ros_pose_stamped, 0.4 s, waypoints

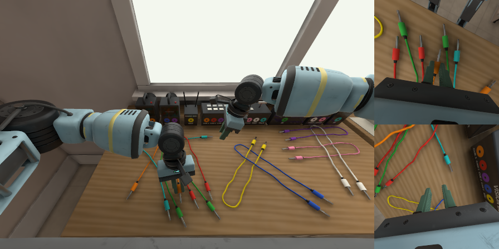R 525 -147 107, 3 17 -98, 99 -17 0, 27. L 338 28 32, -33 -7 -94, -20 98 0, 13. Base. Head 0 46. Camera 190 -1 504, 70 0 -72, 0 -100 0
right_pose: {position: {x: 0.5254, y: -0.1466, z: 0.1066}, orientation: {x: -0.761, y: -0.643, z: -0.066, w: 0.058}}
right_gripper: {position: 0.0271}
left_pose: {position: {x: 0.3378, y: 0.0277, z: 0.0318}, orientation: {x: 0.099, y: -0.980, z: 0.017, w: 0.172}}
left_gripper: {position: 0.0134}
base: {forward: 0.0000, left: 0.0000, turn_left: 0.000}
head: {pan: 0.000, tilt: 0.798}

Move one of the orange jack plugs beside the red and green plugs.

right_pose: {position: {x: 0.5256, y: -0.1459, z: 0.1071}, orientation: {x: -0.761, y: -0.643, z: -0.066, w: 0.058}}
left_pose: {position: {x: 0.3391, y: 0.0207, z: 0.0153}, orientation: {x: 0.116, y: -0.978, z: 0.022, w: 0.173}}
left_gripper: {position: 0.0244}
base: {forward: -0.0001, left: 0.0000, turn_left: 0.000}
